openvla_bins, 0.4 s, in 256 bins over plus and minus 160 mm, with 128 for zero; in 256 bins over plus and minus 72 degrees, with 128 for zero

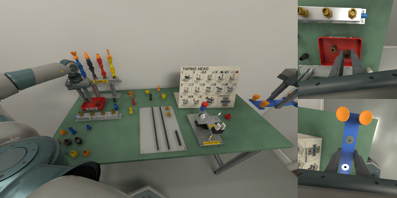R 660 22 542, 0 74 67, 7 67 -74, 37. L -448 7 756, 0 74 67, -97 17 -18, 21. Base. Head 26 42. Camera 578, 0 -74 -67

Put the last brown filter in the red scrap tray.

128 128 128 128 128 128 51 130 128 127 128 128 128 30 128 128 128 128 128
